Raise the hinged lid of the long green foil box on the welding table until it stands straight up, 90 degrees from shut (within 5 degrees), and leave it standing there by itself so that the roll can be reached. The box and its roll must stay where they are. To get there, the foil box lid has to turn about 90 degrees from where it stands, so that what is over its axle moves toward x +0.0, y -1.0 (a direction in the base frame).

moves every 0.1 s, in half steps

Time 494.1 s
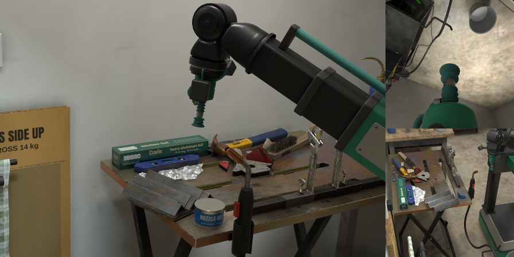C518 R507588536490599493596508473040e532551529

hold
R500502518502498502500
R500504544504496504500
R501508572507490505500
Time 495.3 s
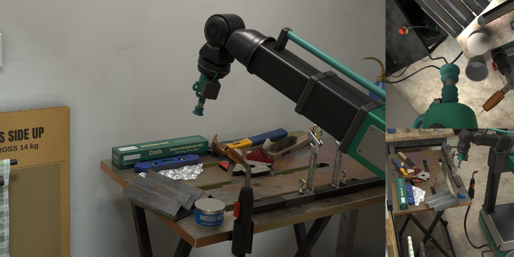C518 R508597588476596513594519528040e537559564

R506528600532452501500
R506528600534452499500
R506530604538448496500
R506532600539448492500
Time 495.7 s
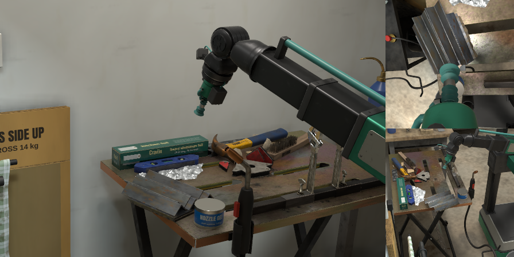C518 R509603607471592526579508560040e540566578

R506536600545446489500
R506538598547446485500
R506538596549446483500
R503540588548448481500
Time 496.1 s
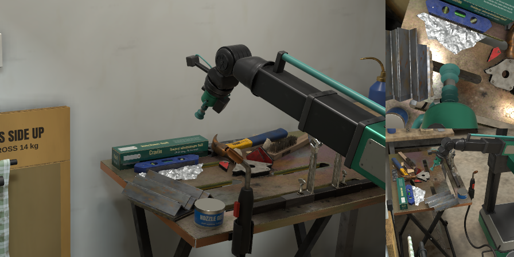C518 R511612632465582545544472585040e543576590

R502542584550450477500
R500542580552452473500
R497544575551454471500
R491550571553454469500
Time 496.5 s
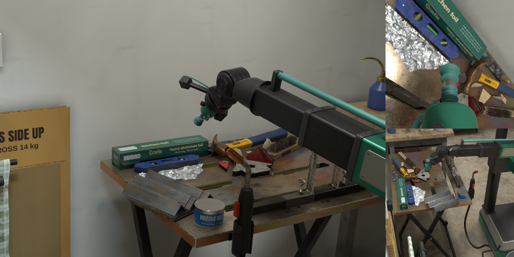C518 R510622649461569561503435576040e544590599

R484554566553456467500
R481552552547464467500
R480546538539470472500
R480538524530478479500
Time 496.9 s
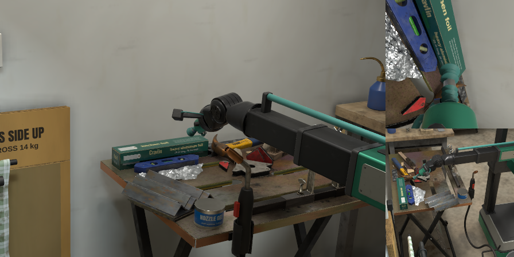C518 R506633660457556571470417547040e542605605

R481532514521484484500
R486518505511490491500
R494508501
hold
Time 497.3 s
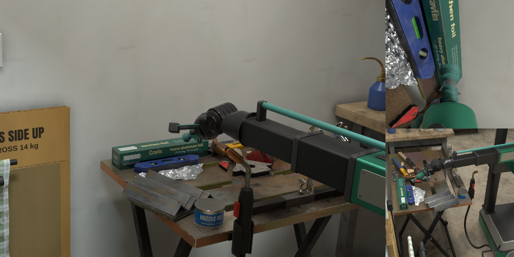C518 R504637661456553573462416539040e540611606

hold
R500502500502500500500
R498516504509500505500
R495530511517502510500
R493538515523502514500
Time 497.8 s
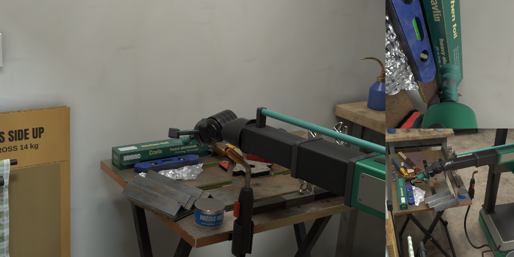C518 R503640662455546576466412533040e540617606

R491538513526500516500
R493530511523500514500
R493520511519500512500
R495514509515500509500
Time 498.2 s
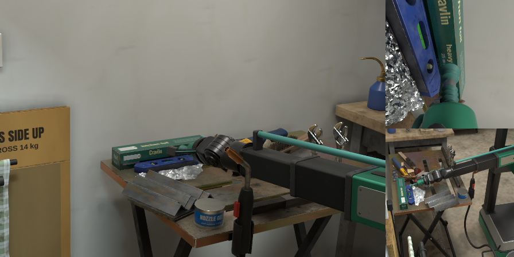C518 R501647665451527583475405517040e540630605

R497510506511500507460
R497506506509502505500
R497504506509502505500
R495504507507500505500
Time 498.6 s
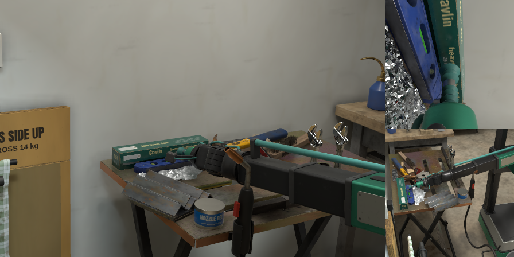C518 R501649666450519585480403510000e540636606

R495504509506500503500
R493504513504500502500
R491504515502500502500
R491502515502500502500
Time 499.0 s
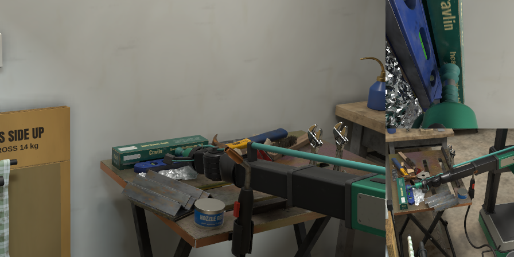C518 R499650669450515585481402507000e538638608

R493500511
R495500509
hold
R498498504
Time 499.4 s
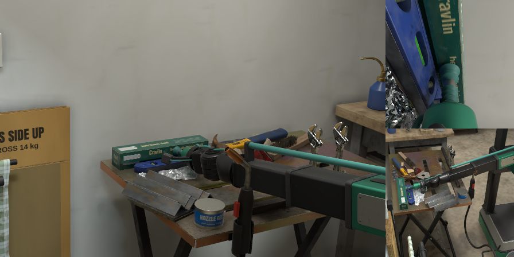C518 R498650671450515585482402506000e537639610

hold
R500500500
hold
hold
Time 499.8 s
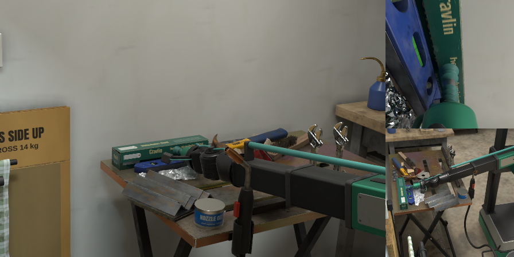C518 R498650671450514585482402506000e537638610

R502502498498500498500
R502500498496500496500
R502498500494500497500
R500498500492500497500
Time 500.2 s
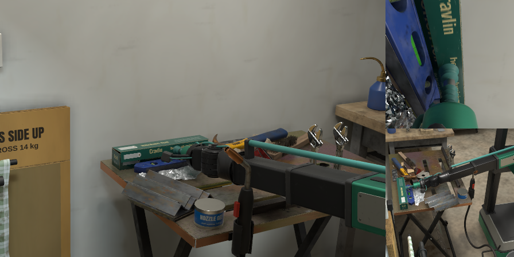C518 R498649671450517585481402508000e537637610

R502498500491500495500
R500496498491500493500
R500496498489500493500
R500494498485500491500
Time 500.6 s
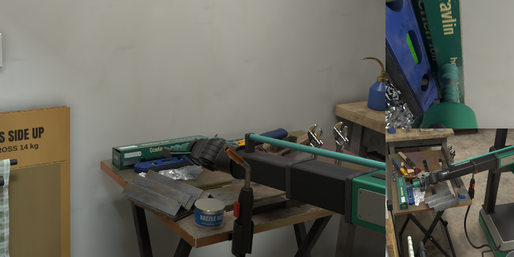C518 R498648671451524584477404514000e537633611

R500492500483500490500
R500488500476500484500
R500484500470500481500
R498482500468498481500
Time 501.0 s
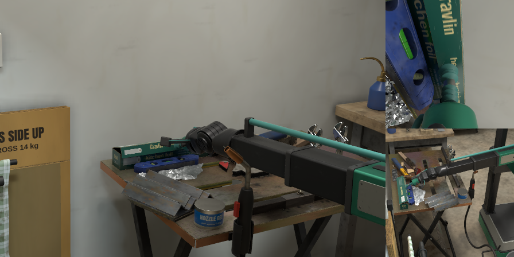C518 R498646671454541579468410529000e535622613

R498480502466500481500
R496482504468500481500
R496482504468500481500
R497482506468500481500
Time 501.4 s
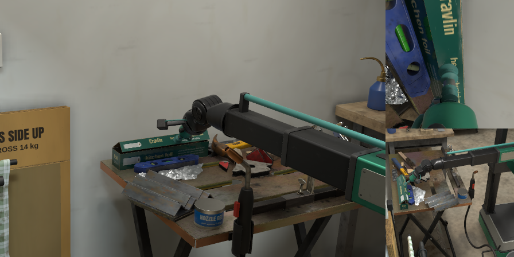C518 R498641671463568563454428552000e531608621

R497484506468500481500
R495484509468500481500
R495486511468500481500
R495486511468502481500
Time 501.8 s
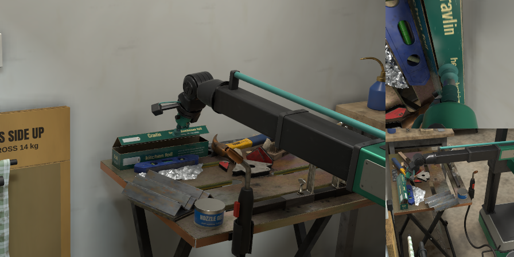C518 R497638673474586544445450567000e524598632

R495488511468502481500
R493488511468500483500
R493488513468500481500
R491490513468500481500
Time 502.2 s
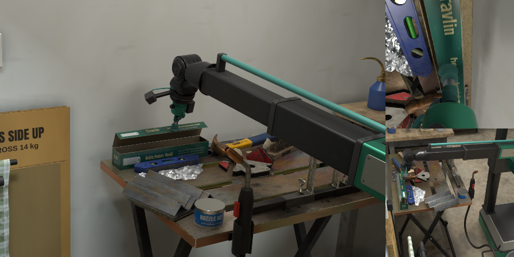C518 R495635675488597521440476576000e516590645

R491492513468500481500
R491492515468500481500
R491494515470500483500
R493496511477500486500
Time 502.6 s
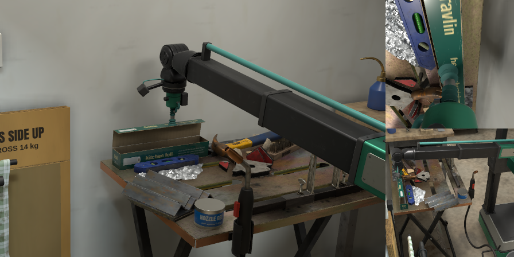C518 R493633678502600498438503579000e507587659

R495498507485500491500
R498500502494500497500
hold
hold
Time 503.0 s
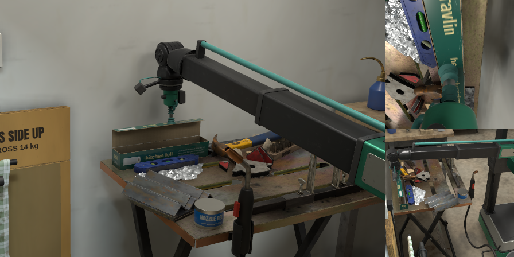C518 R493633679506599491439511578000e505587663

hold
R500500500498500500530
hold
hold
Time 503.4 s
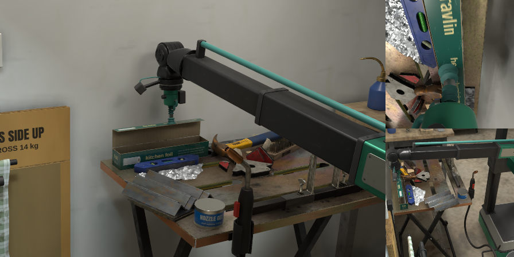C518 R493633679506599490439511578000e505587664

hold
hold
hold
R500496500502502500500
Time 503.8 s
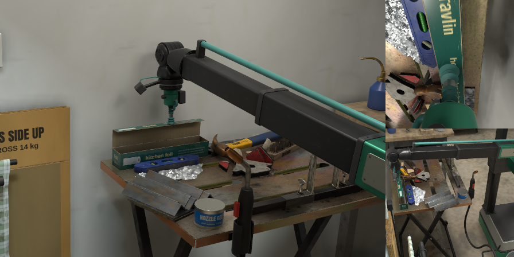C518 R493633679506599490439511578040e505587664

R500488498506502503500
R503474494513500507500
R507460487519498512500
R510452481523500514500
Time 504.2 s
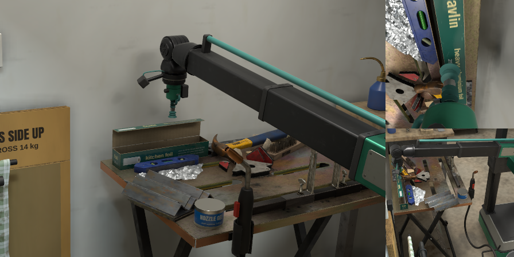C518 R494626678499600501438498579040e508582658

R516452474526500516500
R521456466528500515500
R524460457526500516500
R526466455523500514500
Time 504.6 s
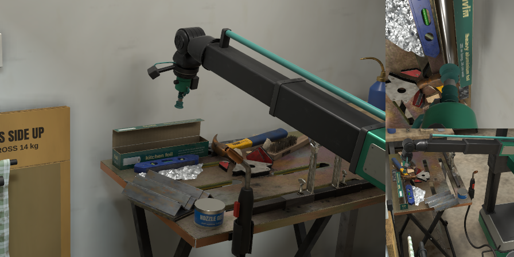C518 R499617670488597521440476576040e518575642

R526474459521500512500
R519482470515500509500
R509492485
hold
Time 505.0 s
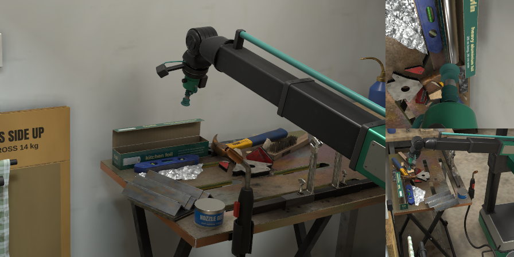C518 R502614664483594529441466574040e525573630

R500500502500500500500
R500500500
hold
hold
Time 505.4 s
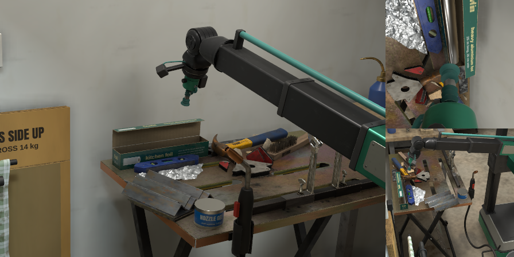C518 R502614664483594529441466574040e525573630

hold
hold
hold
hold
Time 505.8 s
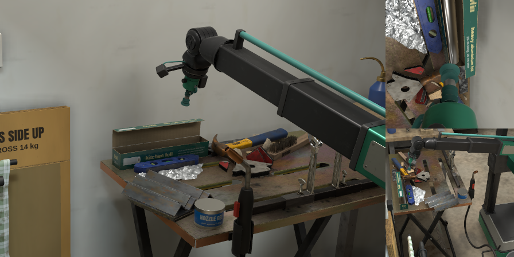C518 R502614664483594529441466574040e525573630

done
